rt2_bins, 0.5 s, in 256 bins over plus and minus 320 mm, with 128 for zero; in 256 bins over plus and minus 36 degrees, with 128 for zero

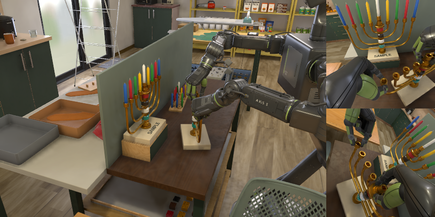R 492 35 1031, -1 -1 -100, 77 64 -1, 17, tips 16 30 124, 25 62 126, 6 62 125, -10 40 60, -21 40 54. L 483 199 1033, -3 -50 -87, -100 7 0, 6, tips 16 -31 124, 16 -60 126, 7 -45 63, -10 -43 56, -22 -42 51. Base. Camera 570 1166 1542, 6 -89 -45, -100 -6 0

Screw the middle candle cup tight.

0 128 128 128 128 127 57 251 128 129 128 128 128 128 128 128 128 128 129 127 128 129 127 128 128 128 128 128 128 255 128 128 128 128 128 128 128 128 128 128 128 128 128 128 128 128 128 128
